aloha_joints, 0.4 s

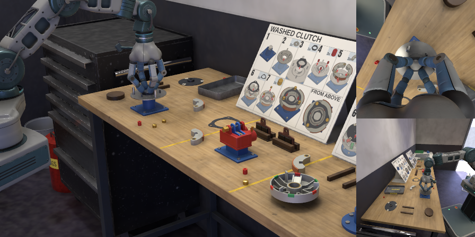R joints -39 60 44 68 0 69 9, 642 -67 82, 0 0 -100, 87 -50 0, 26, tips 0 -22 156, 23 0 156, 0 23 156, -21 0 156. Torso joints 588. Base. Camera -811 -1214 654, 76 54 -35, 56 -83 -5
[-0.686, 1.046, 0.761, 1.185, 0.007, 1.200, 0.152, 0.16, 0.000, -0.022, 0.156, 0.023, 0.000, 0.156, 0.000, 0.023, 0.156, -0.021, 0.000, 0.156, 0.588, 0.000, 0.000, 0.000]

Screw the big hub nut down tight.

[-0.713, 1.079, 0.783, 1.157, 0.005, 1.205, 1.124, 0.07, 0.000, -0.009, 0.150, 0.002, 0.000, 0.146, 0.000, 0.004, 0.146, -0.002, 0.000, 0.146, 0.588, 0.000, 0.000, 0.000]
